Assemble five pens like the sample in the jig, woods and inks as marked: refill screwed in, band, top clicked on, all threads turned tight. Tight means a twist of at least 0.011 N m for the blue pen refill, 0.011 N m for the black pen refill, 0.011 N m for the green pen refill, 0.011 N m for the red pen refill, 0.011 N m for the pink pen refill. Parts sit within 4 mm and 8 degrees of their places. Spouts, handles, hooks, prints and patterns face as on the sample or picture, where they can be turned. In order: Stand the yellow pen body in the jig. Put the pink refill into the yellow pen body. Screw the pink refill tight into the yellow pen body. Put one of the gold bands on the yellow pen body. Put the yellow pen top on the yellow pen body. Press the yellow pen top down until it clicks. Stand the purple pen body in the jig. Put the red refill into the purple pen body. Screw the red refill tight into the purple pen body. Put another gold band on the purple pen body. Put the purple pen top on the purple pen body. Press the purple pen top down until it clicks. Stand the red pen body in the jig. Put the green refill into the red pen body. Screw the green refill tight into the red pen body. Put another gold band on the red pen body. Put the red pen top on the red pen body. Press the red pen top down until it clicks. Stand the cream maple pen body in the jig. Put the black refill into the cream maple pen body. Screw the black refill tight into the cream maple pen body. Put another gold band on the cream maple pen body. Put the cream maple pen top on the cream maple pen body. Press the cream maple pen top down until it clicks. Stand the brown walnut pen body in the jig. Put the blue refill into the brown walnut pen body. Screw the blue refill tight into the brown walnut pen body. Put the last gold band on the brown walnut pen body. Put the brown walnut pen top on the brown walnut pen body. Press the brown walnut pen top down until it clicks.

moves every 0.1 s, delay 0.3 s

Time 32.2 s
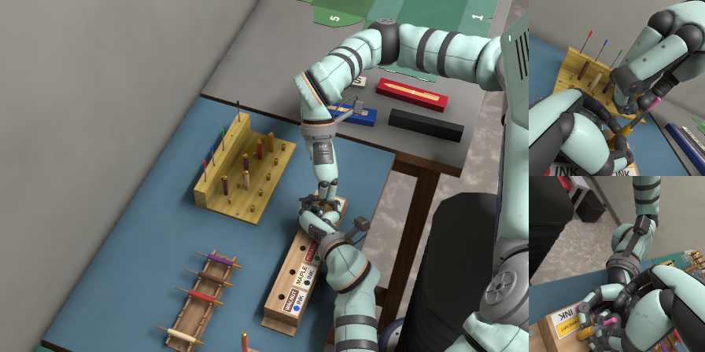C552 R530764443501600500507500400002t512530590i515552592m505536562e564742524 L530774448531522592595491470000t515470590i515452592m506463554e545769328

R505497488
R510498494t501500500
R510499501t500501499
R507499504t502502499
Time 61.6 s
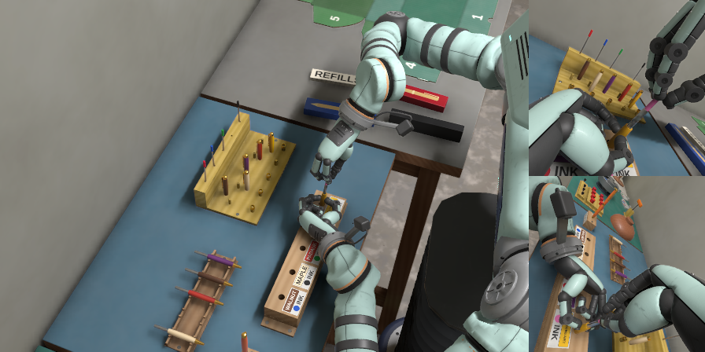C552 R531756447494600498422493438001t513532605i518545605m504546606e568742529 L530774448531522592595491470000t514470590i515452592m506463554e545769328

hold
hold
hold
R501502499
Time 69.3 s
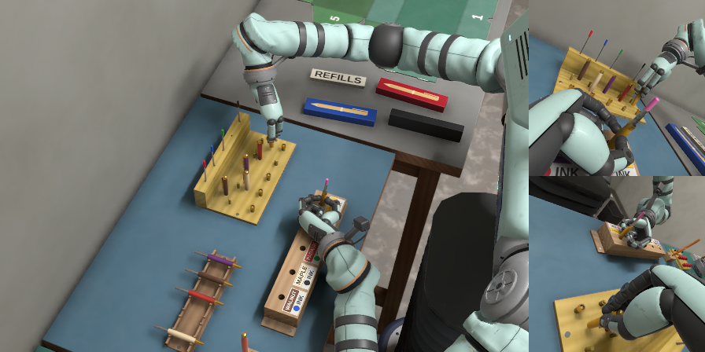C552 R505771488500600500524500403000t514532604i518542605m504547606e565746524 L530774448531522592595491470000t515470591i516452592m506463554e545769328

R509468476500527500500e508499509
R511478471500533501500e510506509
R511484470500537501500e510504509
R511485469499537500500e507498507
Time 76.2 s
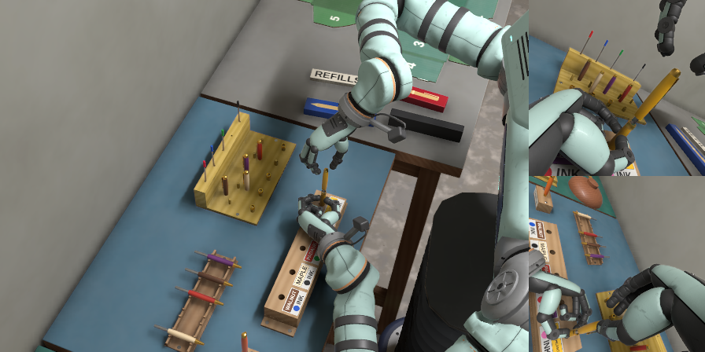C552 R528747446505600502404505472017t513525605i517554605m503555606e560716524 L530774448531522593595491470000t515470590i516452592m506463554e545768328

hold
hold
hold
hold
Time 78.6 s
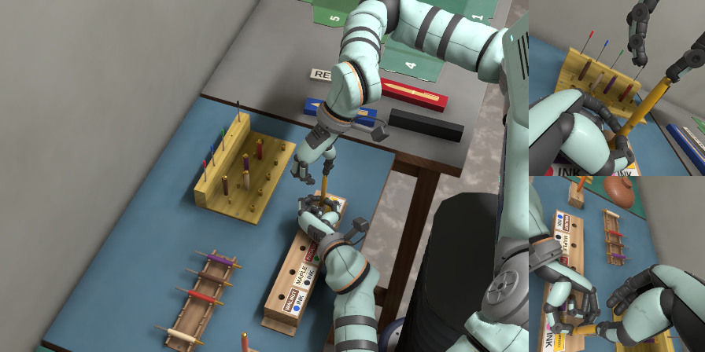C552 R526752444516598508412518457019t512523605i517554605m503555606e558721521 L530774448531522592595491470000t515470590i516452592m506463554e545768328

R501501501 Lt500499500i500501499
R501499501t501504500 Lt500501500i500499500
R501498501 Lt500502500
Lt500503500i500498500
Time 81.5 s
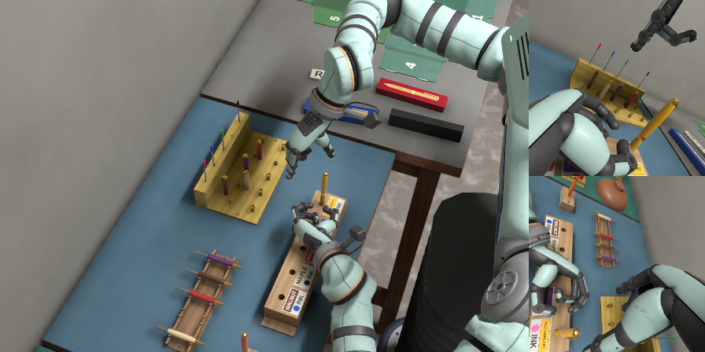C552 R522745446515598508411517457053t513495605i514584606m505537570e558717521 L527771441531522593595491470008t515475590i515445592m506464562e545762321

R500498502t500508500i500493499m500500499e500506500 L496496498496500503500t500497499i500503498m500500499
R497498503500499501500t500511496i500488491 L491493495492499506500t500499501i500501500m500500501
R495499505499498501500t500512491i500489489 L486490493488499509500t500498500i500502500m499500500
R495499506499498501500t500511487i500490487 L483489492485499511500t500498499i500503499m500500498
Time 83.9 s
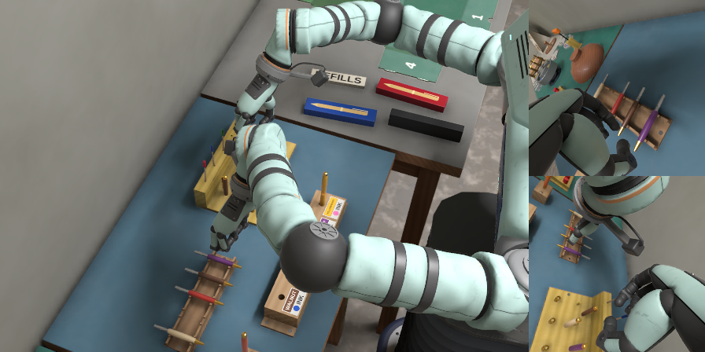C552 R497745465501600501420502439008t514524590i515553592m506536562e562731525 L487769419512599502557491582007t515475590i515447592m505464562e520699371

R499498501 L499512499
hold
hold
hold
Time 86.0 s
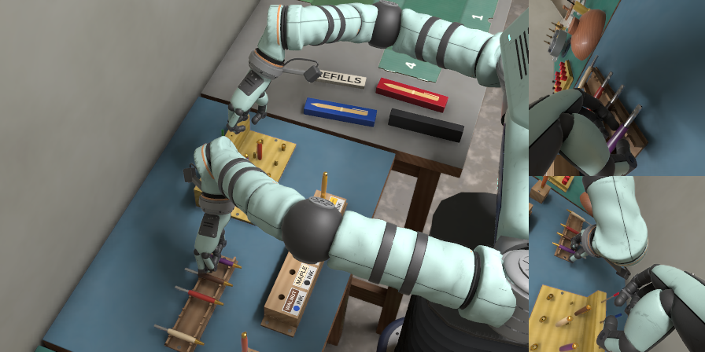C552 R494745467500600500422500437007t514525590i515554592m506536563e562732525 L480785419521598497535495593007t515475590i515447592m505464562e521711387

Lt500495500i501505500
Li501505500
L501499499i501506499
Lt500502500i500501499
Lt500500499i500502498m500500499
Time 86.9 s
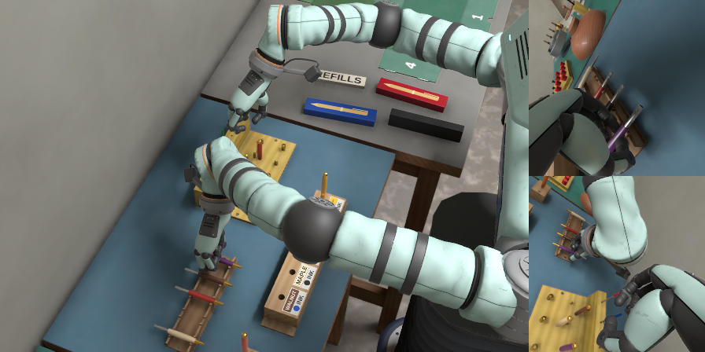C552 R494745467500600500422500437007t514525590i515554592m506536563e562732525 L480785419521598497535495593002t515472590i516452591m505464562e521711387

hold
L501497499t501497499i501503499m500500497
R498499498 L501488499
R494500496 L502478499501501500500m500500498
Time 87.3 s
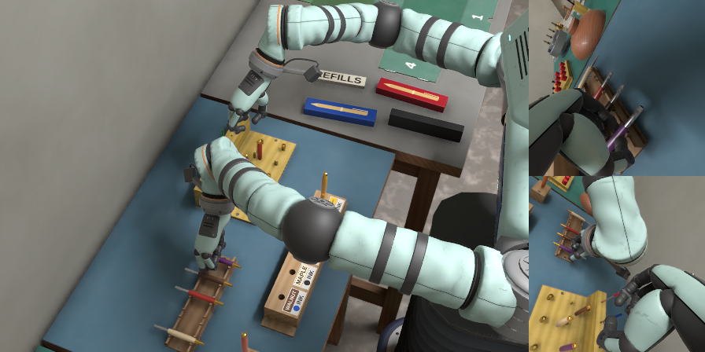C552 R494745467500600500422500437007t514525590i515554592m506536563e562732525 L479785419521598497535495593000t514471589i516453591m505464558e521711387

R493501496 L505469500502507501500
R493501496 L508465501503515503500
R493501495 L512471502506523505500m500499499
R490502494 L515480502507529507500
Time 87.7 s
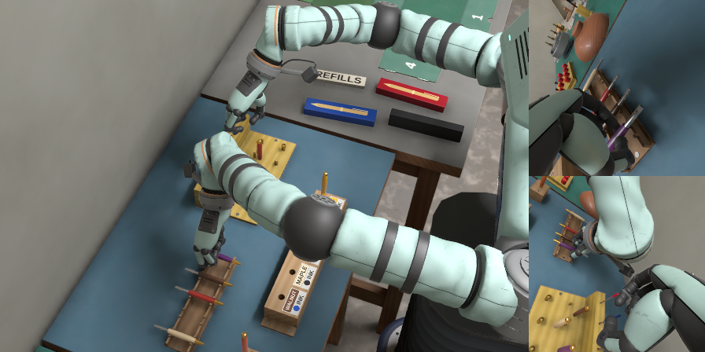C552 R492745466500600500422500437008t514525590i515554592m506536563e561732524 L480780419521598498536495593000t515471590i516453591m505464556e521708386

R479504490 L516486503508532508500
R470507486 L516489504508533507500e498500460
R466513485 L515490503508533507500e499507459
R469518486 L515490503509533507500
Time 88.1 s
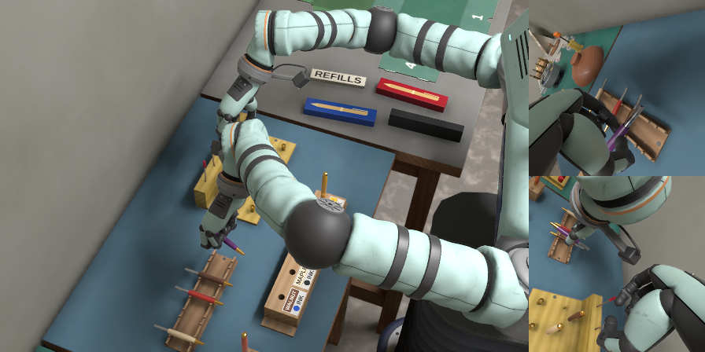C552 R488747465500600500422500437008t514525590i515554592m506536563e558732520 L484769420512599499565493576001t515471590i516453591m505463554e521696373

R482518491 L517489503510533507500
R495517497 L518490503511532507500
R501509500 L520491505514530507500
L521492506518528506500
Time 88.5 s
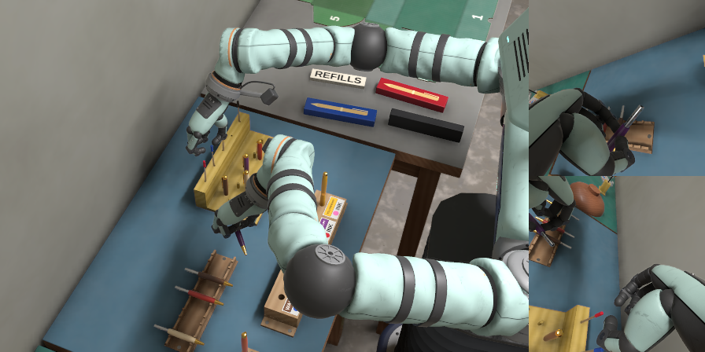C552 R474753459501600500422501437008t514525590i515554592m506536563e551733507 L490764422502600509594495533001t515471590i516453591m505463554e521697355

L523494506524523502500
L525497506529518499500
R501499500 L525500506532510495500
L525503507534503490500
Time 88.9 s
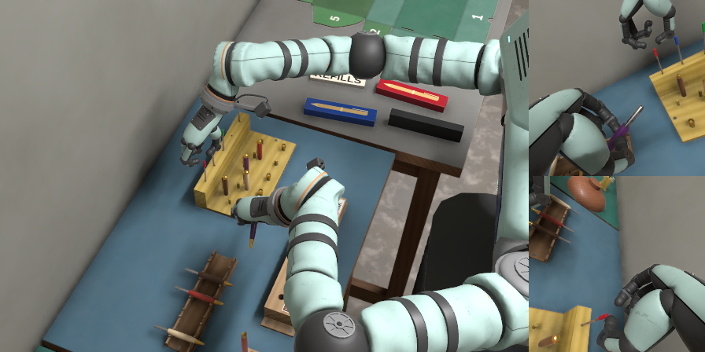C552 R472758458500600500422500437008t514525590i515554592m506536563e551735506 L498760425500596529599505486001t515471590i516453591m505463554e525704336

L525505508534499487500
L525505509534498486500
L525506509534498486500
L524507509532498487500e538591497
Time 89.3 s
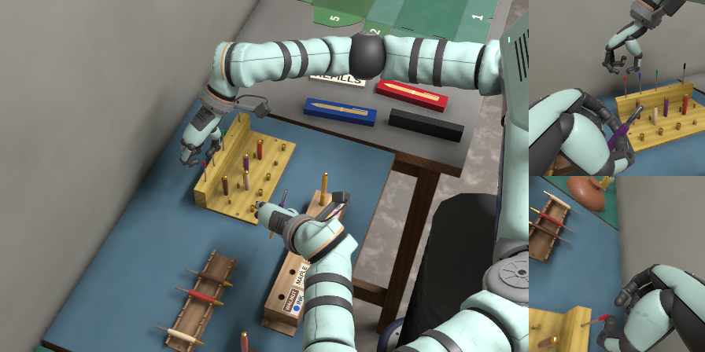C552 R472758458500600500422500437008t514525590i515554592m506536563e551735506 L509759429512572568596510473001t515471590i516453591m505463554e531719320

L520509508524498490500e542584505
L514512506516497493500e536560509
L508509505509498496500e520532507
Le507511504
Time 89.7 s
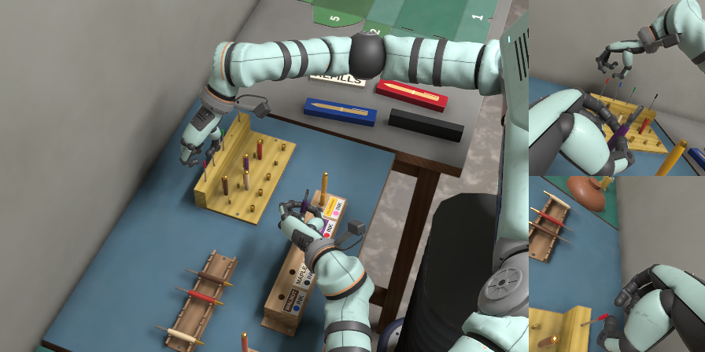C552 R472758458500600500422500437008t514525590i515554592m506536563e551735506 L521760434520528594597503478001t515471590i516453591m505463554e542751315

hold
hold
hold
hold
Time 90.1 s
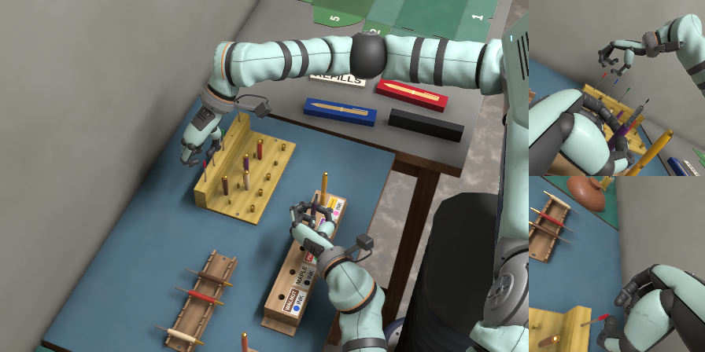C552 R472758458500600500422500437008t514525590i515554592m506536563e551735506 L524763436519512597598500481001t515471590i516453591m505463554e552767317

R502498501 L502498501
R502498502
hold
L501499501
R502498500
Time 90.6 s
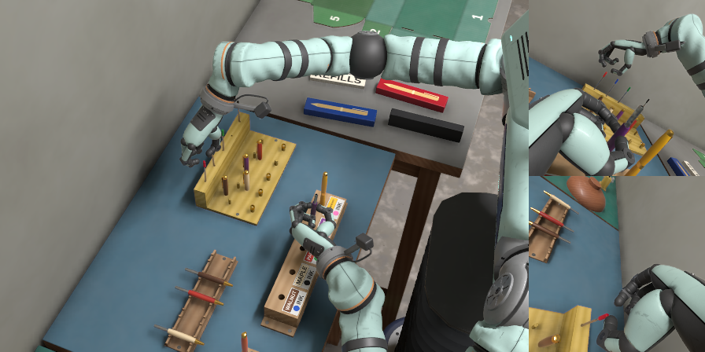C552 R472758458500600500422500437008t514525590i515554592m506536563e551735506 L524763436519512597598500481001t515471590i516453591m505463554e552767318

hold
R502500500
R502505501
R501508501
R501508501
R502505500
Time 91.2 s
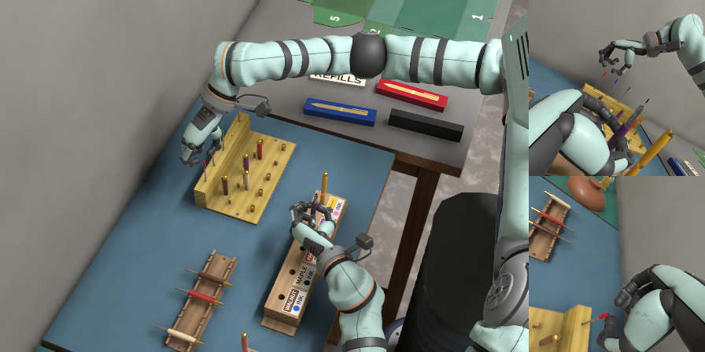C552 R473758458500600500422500437008t514525590i515554592m506536563e552735506 L524763436519512597598500481001t515471590i516453591m505463554e552767318

R502501500
hold
hold
Rt500504500i500495500
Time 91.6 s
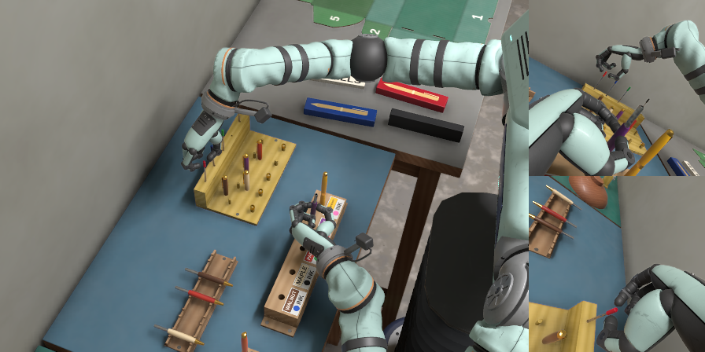C552 R473762458500600500422500437008t514525590i515554592m506536563e552738506 L524763436519512597598500481001t515471590i516453591m505463554e552767318

hold
Rt500504500i500495500
Ri501495500
Ri501495500
Rt500502500i501495500
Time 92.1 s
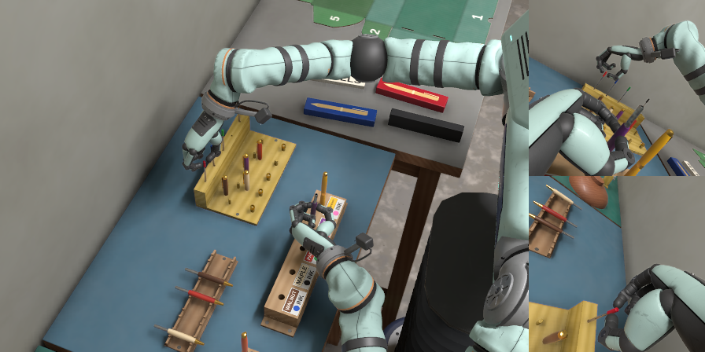C552 R473762458500600500422500437003t514528590i515550592m506536563e552738506 L524763436519512597598500481001t515471590i516453591m505463554e552767318

R501499500t500503500i500496499
Rt500500499i500499499
Rt500502498i500498498m500500498
Rt501503498i501497498m500500497
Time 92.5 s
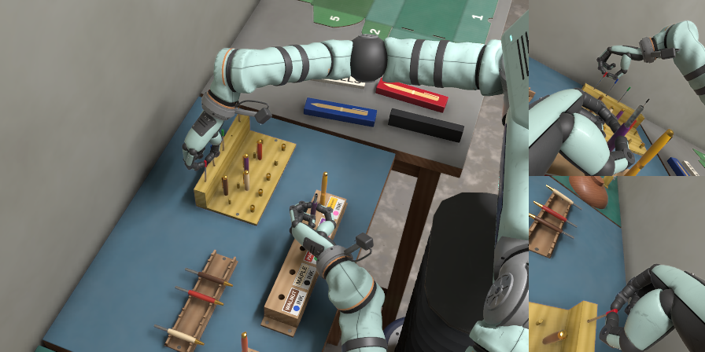C552 R473762458500600500422500437000t514530591i516545592m506536563e552738506 L524763436519512597598500481001t515471590i516453591m505463554e552767318

Ri501496498
Rm500500497
Ri500497499m500500497
hold
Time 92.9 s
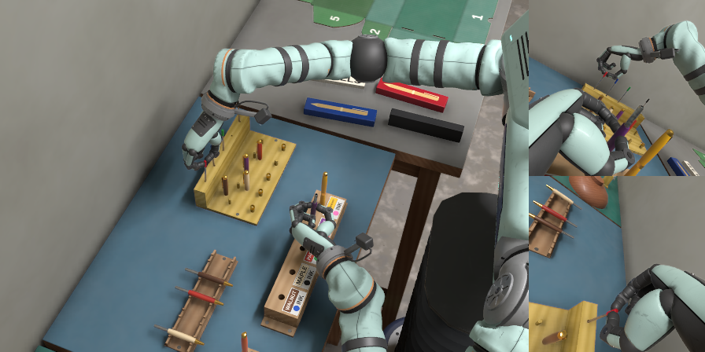C552 R472762458500600500422500437000t515530590i516544591m506536561e552738506 L524763436519512597598500481001t515471590i516453591m505463554e552767318

Rm500500497
R502492501
R502480501
R502470500t500504499i501496498m500501498
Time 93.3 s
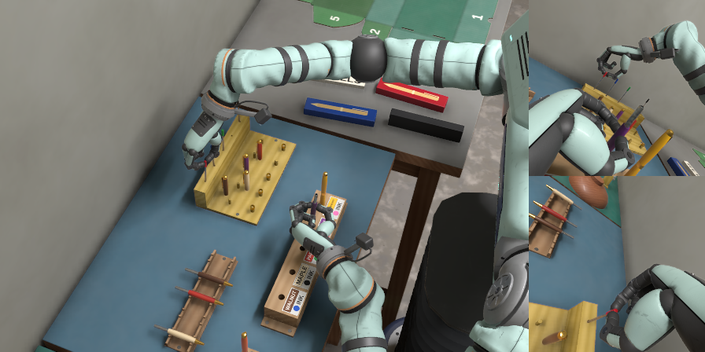C552 R472762458500600500422500437000t515530590i516544591m506536557e552738506 L524763436519512597598500481001t515471590i516453591m505463554e552767318

R502464500
R507461499
R518459495
R532464490i500497499
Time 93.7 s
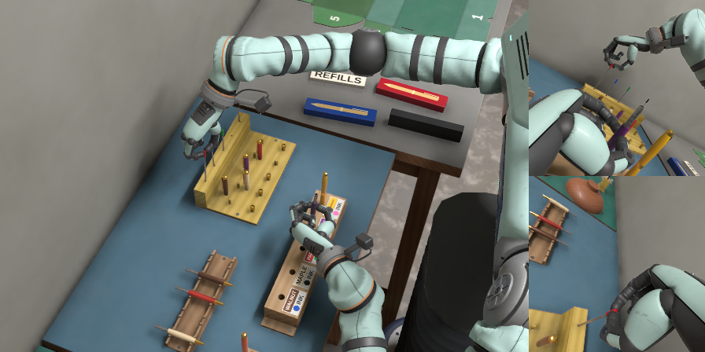C552 R473753458500600500422500437000t515530590i516544592m506537555e551734506 L524763436519512597598500481001t515471590i516453591m505463554e552767318

R546475486i500497498
R554484484
R556488484500500498500
R555489483
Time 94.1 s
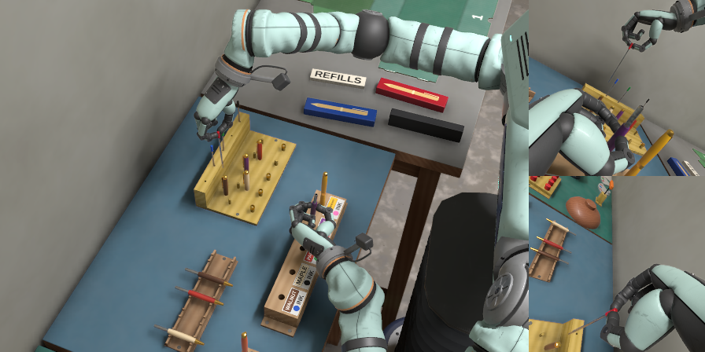C552 R483737455500600501422500438000t514531590i516544592m506537554e551725509 L524763436519512597598500481001t515471590i516453591m505463554e552767318

R553491482e507491512
R546494484e505493508
R534497488
R522498492
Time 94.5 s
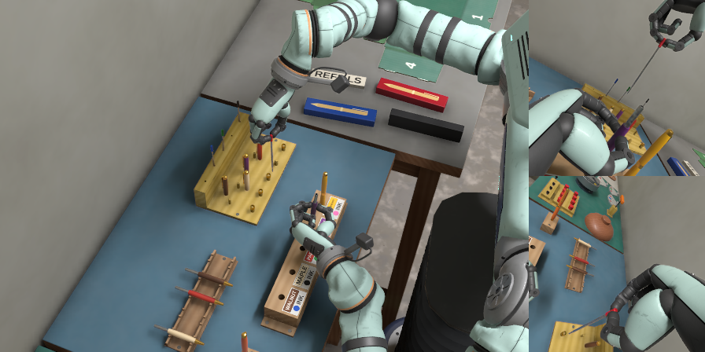C552 R506732448500600501422500438000t514531590i516544592m506537554e556722519 L524763436519512597598500481001t515471590i516453591m505463554e552767318

R510499497
Rt501503499
R501499500t501502499i501498499m500500501
Ri500498499m500500502
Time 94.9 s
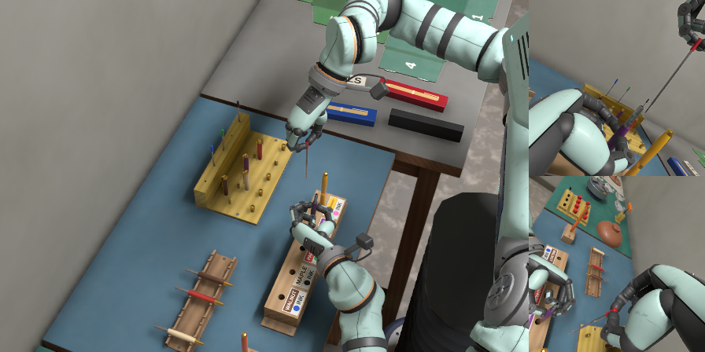C552 R519731443501600501422501438000t514531590i516544592m506537554e558718521 L524763436519512597598500481001t515471590i516453591m505463554e552767318

Lt502496499i500503500
Rt500502499 L502499500499500500500
L502501501495500498500
L501503502492500497500
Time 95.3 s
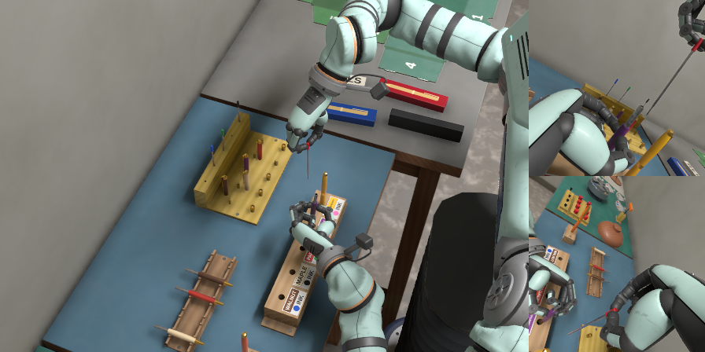C552 R519731443501600501422501438000t515530590i516544592m506537555e558718521 L524763436519512597598500481001t515471590i516453591m505463554e552767318

L501504501494500498500t500496499i501504498
Rm500499501 L501504500
L501504500
L502504500
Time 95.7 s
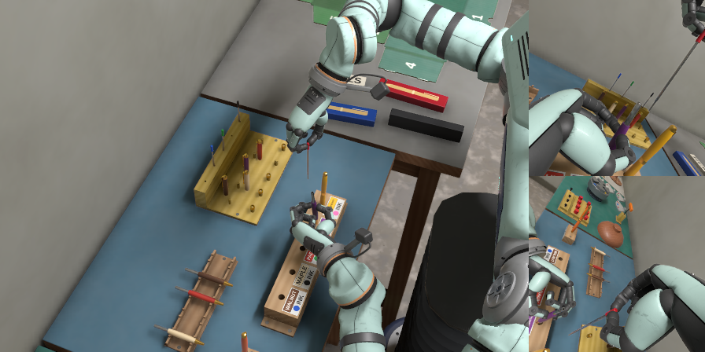C552 R519731443501600501422501438000t515530590i516544592m506537556e558718521 L524765437520519596598496481000t516470590i516453593m505463554e549764318

hold
hold
hold
L499497500500500504500
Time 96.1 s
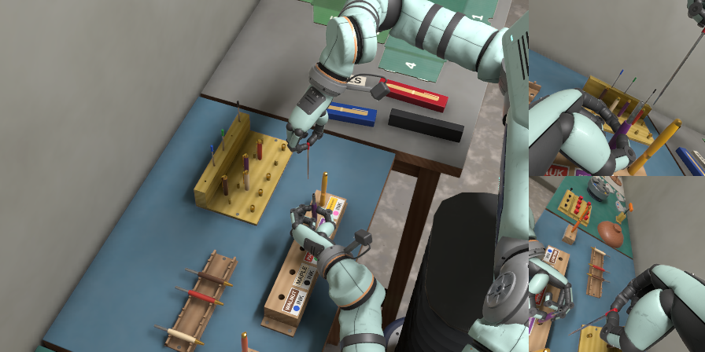C552 R519731443501600501422501438000t515530590i516544592m506536557e558718521 L525767437520520596598496481000t517470590i516453593m505463554e549764318

L499493499501500508500
L500494499501500506500
hold
L502498500
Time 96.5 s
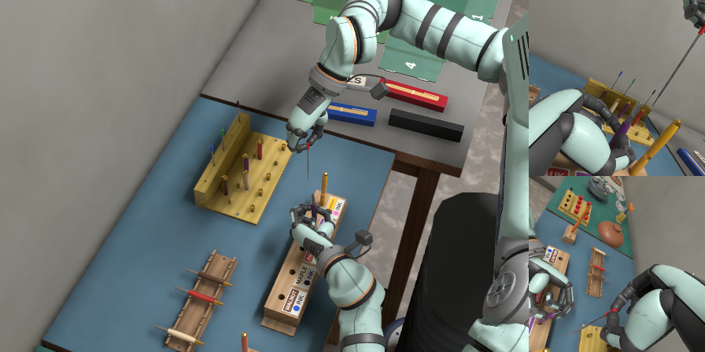C552 R519732443501600501422501438000t515530590i516544592m506536557e558718521 L524766436519521596598500481000t517470590i516453593m505463554e549764318

hold
hold
L501497500501500501500t499497498i500505497
L502495500502500501500
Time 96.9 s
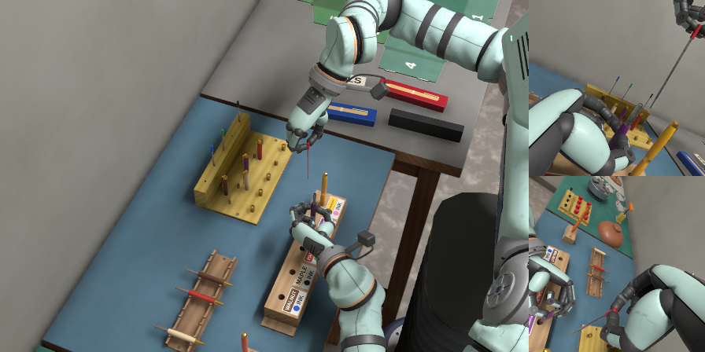C552 R519731443501600501422501438000t515530590i516544592m506536557e558718521 L524765436518521596598503481000t516470590i516453593m505463554e550765318

L502495501502500501500
hold
hold
L501499500
L501499500500500499500
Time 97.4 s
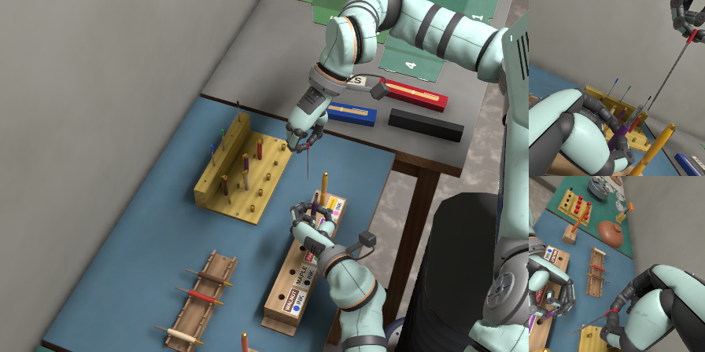C552 R519731443501600501422501438000t515530590i516544592m506536557e558718521 L524764436518519597598505481000t515471590i516453592m505463554e551766318

L501499500500500496500
L501498501500500493500
L501498501500500494500
hold
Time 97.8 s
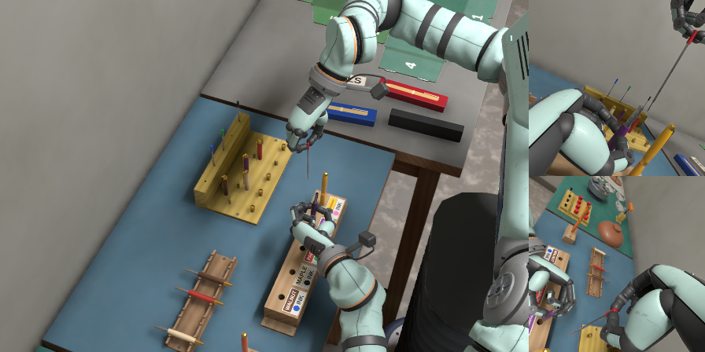C552 R519731443501600501422501438000t515530590i516544592m506536557e558718521 L524764436518518597598503481000t515471590i516453592m505463554e551766318

hold
L501501500500500503500
L501503499499500504500
L501503500499500503500
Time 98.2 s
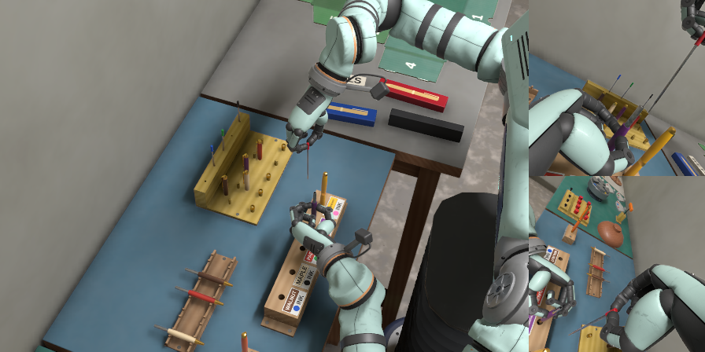C552 R519731443501600501422501438000t515530590i516544592m506536557e558718521 L524764437519517597598497481000t515471590i516453592m505463554e550765318

L501503500
L501504500
L501503501
L501501501
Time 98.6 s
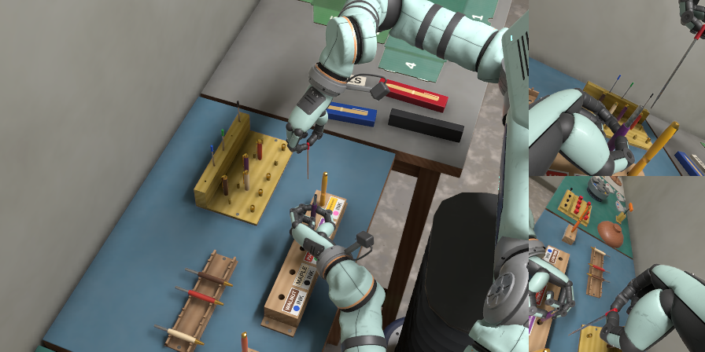C552 R519731443501600501422501438000t515530590i516544592m506536557e558718521 L524766436519519596598501481000t515471590i516453592m505463554e551766318

hold
hold
L503501500501500499500
L503504501
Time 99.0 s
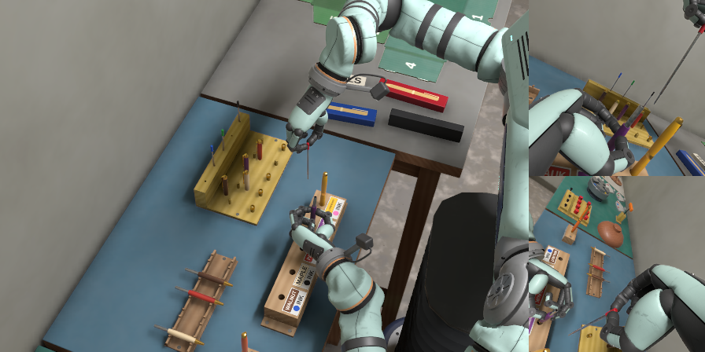C552 R519731443501600501422501438000t515530590i516544592m506536557e558718521 L524767437519518596598501481000t515471590i516453592m505463554e552767318

L501503501
L498501501
L498500500
L499499498
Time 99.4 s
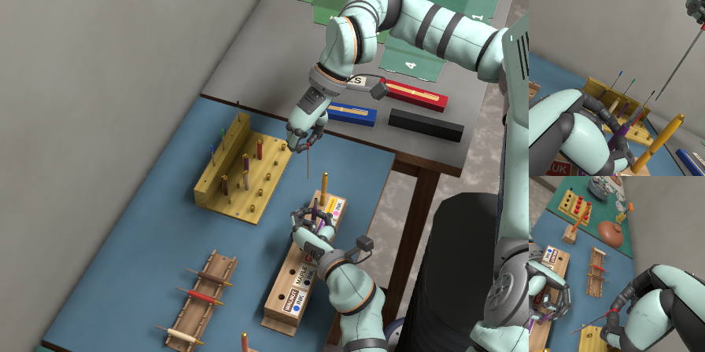C552 R519731443501600501422501438000t515530590i516544592m506536557e558718521 L525768437519517597598500481000t515471590i516453592m505463554e553768318

L502499497
L504499498
L503499500
L501499502e495498502
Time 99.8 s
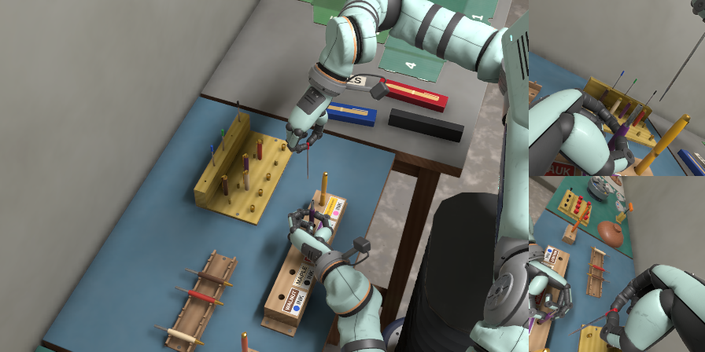C552 R519731443501600501422501438000t515530590i516544592m506536557e558718521 L524769436519517597598500481000t515471590i516453592m505463554e553768318

L501500502
L501501501
L501502501
L501503500
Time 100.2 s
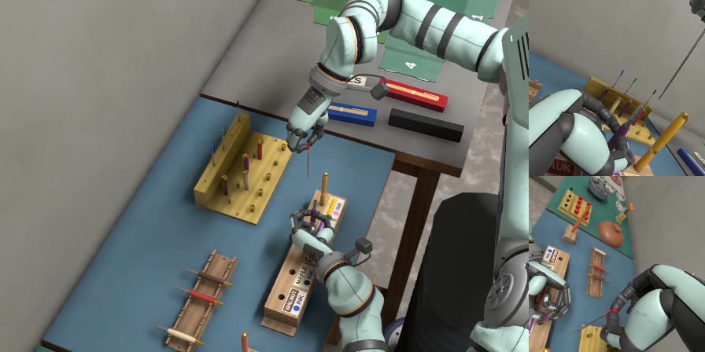C552 R519732443501600501422501438000t515530590i516544592m506536557e558718521 L524769436519517597598500481000t515471590i516453592m505463554e553768318

hold
hold
hold
L500500500
